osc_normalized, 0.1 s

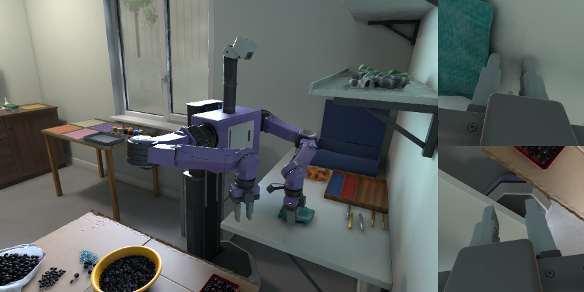R 380 -307 111, 0 0 -100, -54 -84 0, 33. L 467 -91 28, 5 8 -100, 20 -98 -7, 26. Base. Camera 842 -967 651, -62 71 -33, 75 67 2

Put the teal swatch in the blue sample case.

[0.000, 0.000, 0.000, 0.000, 0.000, 0.000, 0.30, -0.005, -0.002, 0.055, -0.007, 0.009, 0.000, 0.37, 0.000, 0.000, 0.000]
